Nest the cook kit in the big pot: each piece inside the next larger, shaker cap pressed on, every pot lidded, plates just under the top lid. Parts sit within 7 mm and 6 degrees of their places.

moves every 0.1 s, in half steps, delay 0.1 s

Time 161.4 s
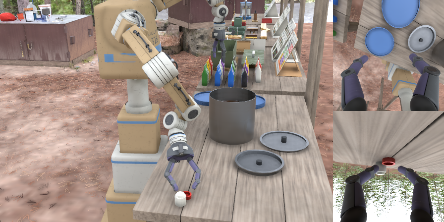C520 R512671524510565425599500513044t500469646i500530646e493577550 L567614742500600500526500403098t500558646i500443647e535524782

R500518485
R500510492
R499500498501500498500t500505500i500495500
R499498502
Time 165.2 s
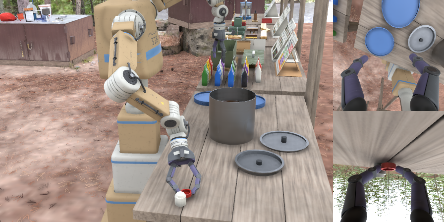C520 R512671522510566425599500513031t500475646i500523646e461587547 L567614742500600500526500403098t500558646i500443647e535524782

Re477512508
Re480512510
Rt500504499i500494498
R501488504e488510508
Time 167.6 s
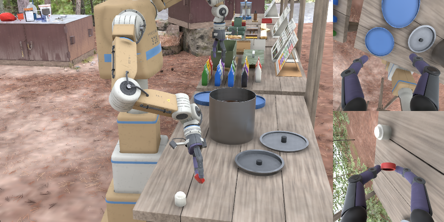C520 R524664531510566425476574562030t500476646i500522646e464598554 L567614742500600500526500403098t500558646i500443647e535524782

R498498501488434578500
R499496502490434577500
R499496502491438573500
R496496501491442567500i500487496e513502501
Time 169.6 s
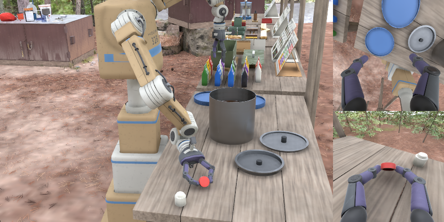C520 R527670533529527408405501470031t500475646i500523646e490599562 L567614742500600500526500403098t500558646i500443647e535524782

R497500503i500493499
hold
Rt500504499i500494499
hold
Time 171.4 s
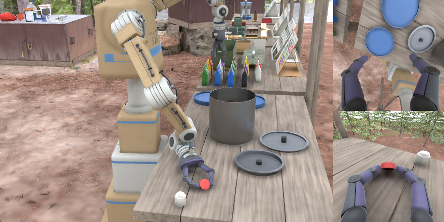C520 R527673534531522408405500468037t500472646i500526646e492602567 L567614742500600500526500403098t500558646i500443647e535524782

Rt500497500i500505500
R499492502i500502500
R499488502
R498486501502502499500
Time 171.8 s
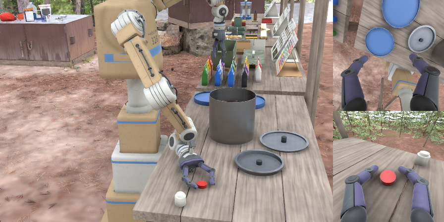C520 R528672534531522408405500468046t500468646i500531647e492601566 L567614742500600500526500403098t500558646i500443647e535524782

R496486501506504500500
R496486501512506499500
R498484501516506498500
R501482502520508499500
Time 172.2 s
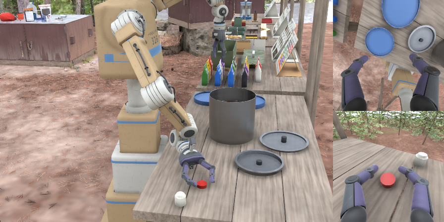C520 R527670534528527408404502471046t500468646i500531647e490600563 L567614742500600500526500403098t500558646i500443647e535524782

R501480502524512498500
R501480502531516498500
R500480500532516497500
R500478500534516497500
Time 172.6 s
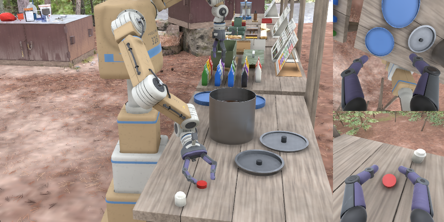C520 R527667534521544412402507481046t500468646i500531647e482596556 L567614742499600500526500403098t500558646i500443647e535524782

R502478501534516497500
R502478499534516495500
R503480497532516496500
R503480495532518496500
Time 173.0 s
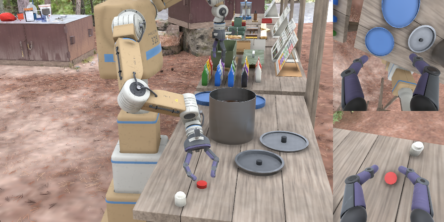C520 R527665535512565425401512495046t500468646i500531647e469600556 L567614742499600500526500403098t500558646i500443647e535524782

R500480494532518496500
R497480495534518495500
R497482495534518495500e537560598
R497484495532518497500e559540588
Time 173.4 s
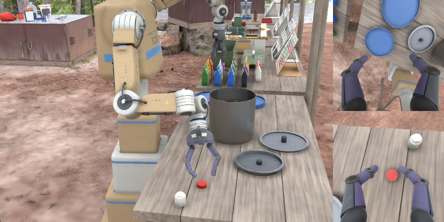C520 R528662535505584446402514512046t500468646i500531647e468617578 L567614742500600500526500403098t500558646i500443647e535524782

R495484495532518497500
R497484497532520497500
R498486499532520497500
R499486496533518499500
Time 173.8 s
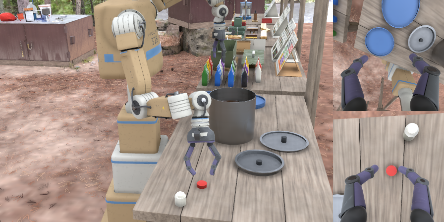C520 R527660535501595468405510528046t500468646i500531647e484619590 L567614742500600500526500403098t500558646i500443647e535524782

R499486496531516498500
R499486498529514499500
R498490499522512498500
R498490499516510500500
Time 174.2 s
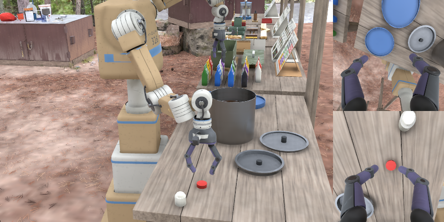C520 R527659535500599489408504539046t500468646i500531647e493615589 L567614742500600500526500403098t500558646i500443647e535524782

R498492501512508499500e507490486
R498494501508504500500e499496490
R498496501504502499500
hold
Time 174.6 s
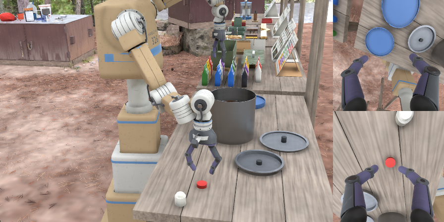C520 R527658535500600499410500544046t500468646i500531647e496612587 L567614742500600500526500403098t500558646i500443647e535524782

R498496501500500500500
R498496501
hold
R501494502
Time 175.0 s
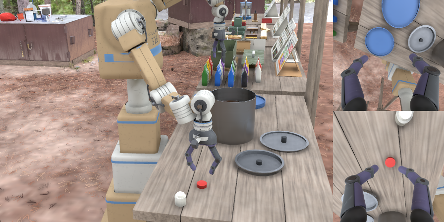C520 R527658534500600500410500544046t500468646i500531647e496612587 L567614742500600500526500403098t500558646i500443647e535524782

R508490498498500499500
R523484494493500496500
R542474489487500491500
R562462485484498488500
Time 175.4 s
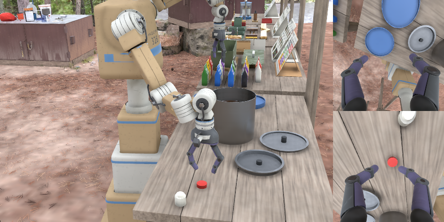C520 R531656533502600497410503544046t500468646i500531647e497611586 L567614742500600500526500403098t500558646i500443647e535524782

R583450484481498484500
R598440486478496481500
R608432494475496478500
R615426502476496473500e524468473
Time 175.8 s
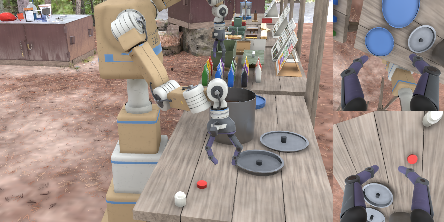C520 R550646529513598482411519541046t500468646i500531647e501607581 L567614742500600500526500403098t500558646i500443647e535524782

R620420513478494471500e527460470
R618422524480492470500e525458468
R611428534482490472500e520458468
R599438546487490475500e520456468
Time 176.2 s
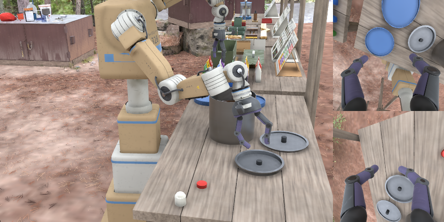C520 R573632531530590469414540533046t500468646i500531647e505601576 L567614742500600500526500403098t500558646i500443647e535524782

R582454550492490479500e518454468
R566470553497490482500e514452467
R544490546501492487500e511452470
R524510537503496495500e506456469
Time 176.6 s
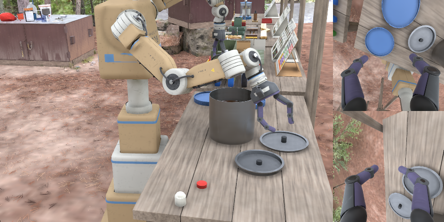C520 R593622541545582465420554524046t500468646i500531647e509591570 L567614742500600500526500403098t500558646i500443647e535524782

R505526526506502500500e507452471
R484536510508506506500e503456472
R465542495509512510500e501456475
R452544482510516514500e498462478
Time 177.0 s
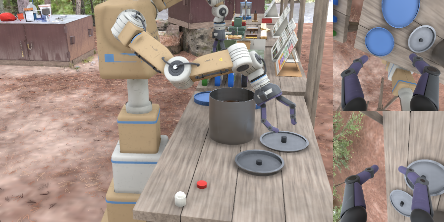C520 R594629546543584467420553528046t500468646i500531647e509580562 L567614742500600500526500403098t500558646i500443647e535524782

R440544471510520516500e497466480
R435542466509522516500e497470482
R431536461506526515500e496474485
R431530461504526515500e497478488
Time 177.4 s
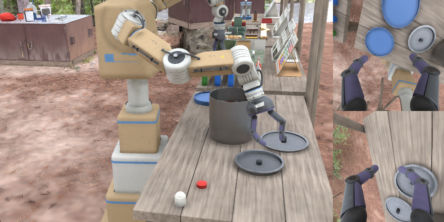C520 R581639539529590466420542543046t500468646i500531647e507574557 L567614742500600500526500403098t500558646i500443647e535524782

R436524463504524514500e498480492
R445516471503520510500e498486494
R457510478502516508500e499490496
R469504486502510506500e504494501
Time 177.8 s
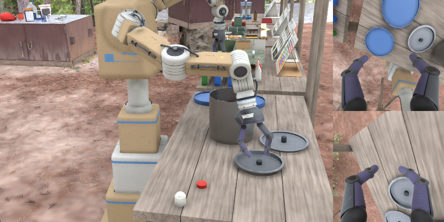C520 R569645531515592465426534557046t500468646i500531647e505571555 L567614742500600500526500403098t500558646i500443647e535524782

R484500494e507494502
R492498500501502502500e507498504
hold
hold
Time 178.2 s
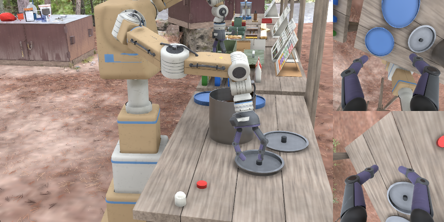C520 R566645529512593465427532561046t500468646i500531647e505570555 L567614742500600500526500403098t500558646i500443647e535524782

hold
hold
R475502507504500501500
R451508511511498503500
R425514514518498505500e454490467
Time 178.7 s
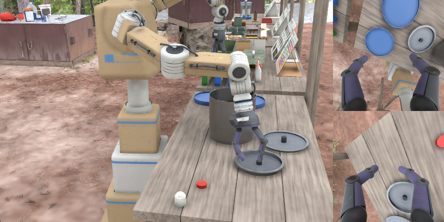C520 R564646530511593466427531561046t500468646i500531647e504570554 L567614742499600500526500403098t500558646i500443647e535524782

R410518518523498508500e442476462
R398522521525498510500e438472463
R400526521527498509500e438478469
R406532519527498509500
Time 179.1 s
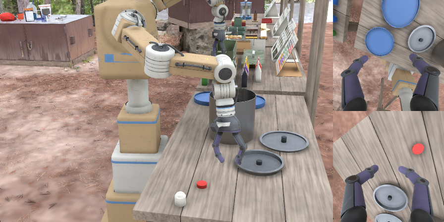C520 R544651534506598482425516564046t500468646i500531647e487566544 L567614742500600500526500403098t500558646i500443647e535524782

R416536519525496508500
R437532513519498507500
R459524509514498505500
R477514506
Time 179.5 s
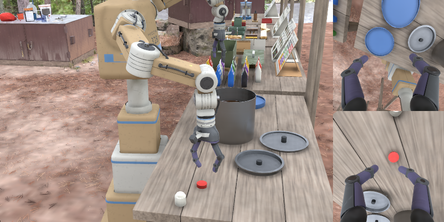C520 R528659537501600498423502564046t500468646i500531647e479565541 L567614742500600500526500403098t500558646i500443647e535524782

R491502505502500501500
hold
hold
R498516501
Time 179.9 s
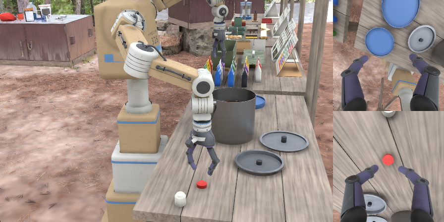C520 R526660537500600500423500564046t500468646i500531647e479566541 L567614742500600500526500403098t500558646i500443647e535524782

R496538499
R496546499
R496544501
R497536503
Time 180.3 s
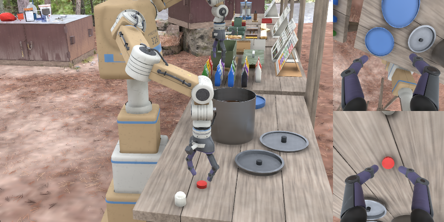C520 R526667537500600500423500564046t500468646i500531647e481569542 L567614742500600500526500403098t500558646i500443647e535524782

R497524503t500505500i500495500
R499514502
R499502502t500505500i500495500
Rt500505500i500495500
